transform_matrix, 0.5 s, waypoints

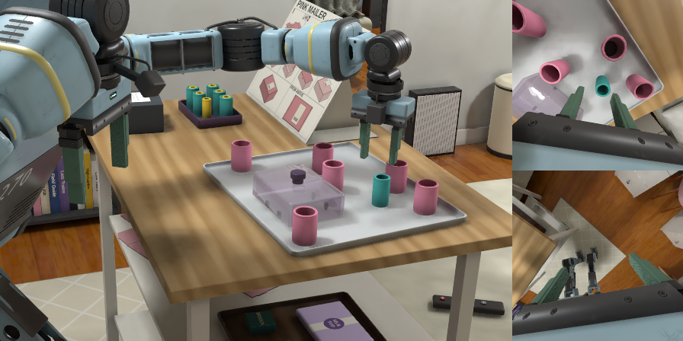R 360 -239 288, 0 0 -100, 0 -100 0, 110. L 631 411 106, -1 0 -100, 97 -24 -1, 49. Base. Camera 806 -1110 698, -25 89 -38, 96 28 2
right matrix: 1.000 0.000 0.002 0.360 0.000 -1.000 0.000 -0.239 0.002 0.000 -1.000 0.288; gripper: 0.110
left matrix: 0.241 0.970 -0.005 0.631 0.970 -0.241 0.001 0.411 -0.001 -0.005 -1.000 0.106; gripper: 0.049
base: 0.000 0.000 0.000

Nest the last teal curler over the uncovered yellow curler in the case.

left matrix: 0.242 0.970 0.000 0.642 0.970 -0.242 0.001 0.403 0.001 0.000 -1.000 0.093
